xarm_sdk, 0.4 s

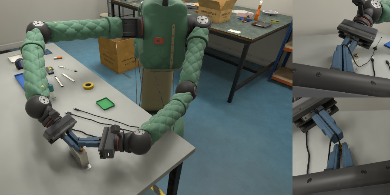R 930 -445 91, 46 68 -57, 83 -56 0, 7. L 938 -427 123, -10 -99 -4, -99 10 0, 2. Camera 1476 -253 689, -82 8 -57, 8 100 2
right.set_servo_cartesian([929.8, -445.3, 90.6, 179.9, -55.2, 56.3])
right.set_gripper_position(57)
left.set_servo_cartesian([937.5, -427.2, 122.7, 179.2, -87.4, -95.2])
left.set_gripper_position(12)

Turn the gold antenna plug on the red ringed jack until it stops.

right.set_servo_cartesian([929.0, -445.4, 91.2, 179.8, -55.4, 56.3])
right.set_gripper_position(3)
left.set_servo_cartesian([936.9, -427.9, 121.9, 178.9, -87.4, -94.9])
left.set_gripper_position(24)
